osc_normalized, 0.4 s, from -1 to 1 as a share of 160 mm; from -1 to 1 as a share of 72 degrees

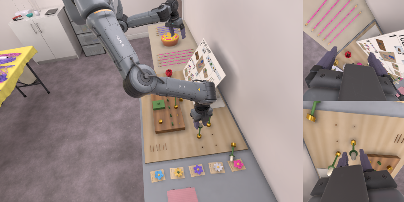R 411 -383 129, 0 0 -100, -97 -25 0, 36. L 423 281 296, 17 1 -99, 61 -78 10, 94. Base. Camera 214 -925 928, -4 69 -72, 99 -8 -13

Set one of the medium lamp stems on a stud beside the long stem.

[0.001, -0.002, -0.001, 0.000, 0.000, 0.000, 0.99, 0.000, 0.000, 0.000, 0.000, 0.000, 0.000, -1.00, 0.000, 0.000, 0.000]
